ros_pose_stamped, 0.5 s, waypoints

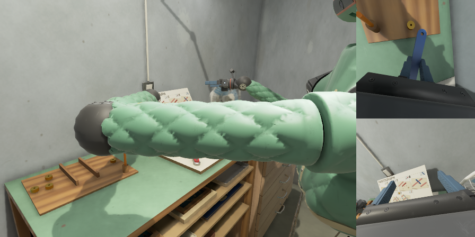R 623 -668 1182, 100 -3 -7, -5 -97 -23, 110. L 837 -118 976, 35 13 -93, 69 -70 17, 21. Camera 308 676 1345, 35 -89 -28, -93 -37 0
right_pose: {position: {x: 0.6234, y: -0.6677, z: 1.1824}, orientation: {x: -0.726, y: 0.097, z: -0.677, w: 0.070}}
right_gripper: {position: 0.1100}
left_pose: {position: {x: 0.8365, y: -0.1176, z: 0.9760}, orientation: {x: 0.902, y: 0.388, z: 0.192, w: 0.012}}
left_gripper: {position: 0.0211}

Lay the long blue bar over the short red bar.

right_pose: {position: {x: 0.6233, y: -0.6677, z: 1.1824}, orientation: {x: -0.726, y: 0.097, z: -0.677, w: 0.069}}
left_pose: {position: {x: 0.7035, y: -0.2697, z: 0.9824}, orientation: {x: 0.944, y: 0.268, z: 0.188, w: 0.035}}
left_gripper: {position: 0.0000}
